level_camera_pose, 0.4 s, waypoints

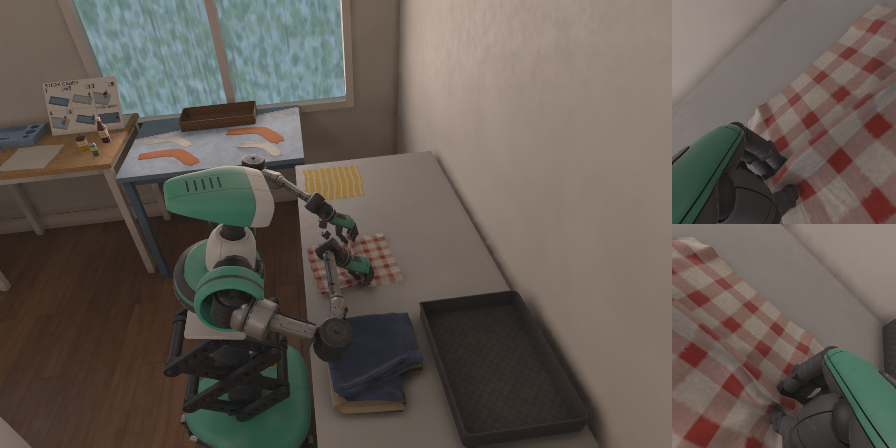R 12 1157 1136, 2 100 2, 96 -2 27, 1, tips 17 45 122, 22 60 125, 4 61 125, -12 57 122, -28 59 109. L -30 1158 1345, 2 100 1, -99 2 -12, 0, tips 18 -45 121, 21 -60 125, 4 -59 125, -13 -57 122, -27 -58 109. Base. Camera 1173, -4 62 78, 100 6 0
R503789534502600502596498527001t500500500i500500500m500500500r500500500l500500500 L493789586502600501401502488000t500500500i500500500m500500500r500500500l500500500 B500500500

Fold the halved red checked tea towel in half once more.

R503786534504600502596496526000t502520490i499485495m501493498r500498500l500499500 L493785586503600501401503488000t501480490i500515495m500506498r500501500l500501500
